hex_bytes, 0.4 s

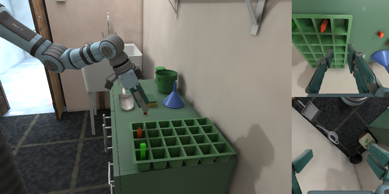R -360 221 5, 0 100 0, 56 0 83, 120. L -6 326 600, 42 90 6, -15 0 99, 34. Camera 472, 0 44 90, 100 -1 0

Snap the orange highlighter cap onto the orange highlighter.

80180080080080080000074BCA586E7E380F7A7B78
